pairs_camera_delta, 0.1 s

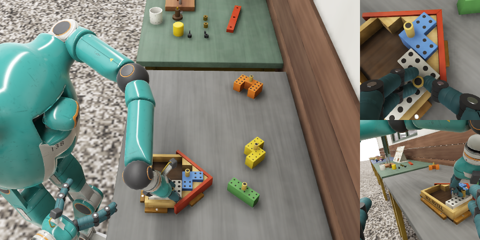R -242 204 1026, 51 -56 65, 86 41 -32, 126, tips 0 -75 146, 12 74 147, -12 74 147. L -25 210 1151, 34 32 89, 66 59 -46, 5, tips 0 12 145, 12 -10 147, -12 -11 146. Base. Camera 1033, 0 -70 -71

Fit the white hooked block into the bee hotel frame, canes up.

R: position x=+0 y=+0 z=+0 | L: position x=+0 y=-1 z=-1 rotation rx=-0.1 ry=+0.0 rz=+0.0 grip=-1 thumb thumb_x=+0 thumb_y=+1 thumb_z=+0 index index_x=+0 index_y=-1 index_z=+0 middle middle_x=+0 middle_y=-1 middle_z=+0 | base forward=+0 left=+0 turn_left=+0.0
